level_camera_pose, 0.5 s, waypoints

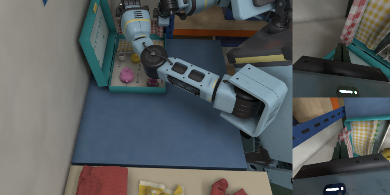R 62 808 1200, -15 80 58, -3 58 -81, 2. L -113 806 1208, -23 77 60, -5 61 -79, 3. Base. Camera 948, 0 75 66, 100 0 0
R515702550485580558497558419002 L472702552477577560495561421003 B500500500

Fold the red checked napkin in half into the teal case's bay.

R515702550485580558497559419001 L471702552476576560495561421001
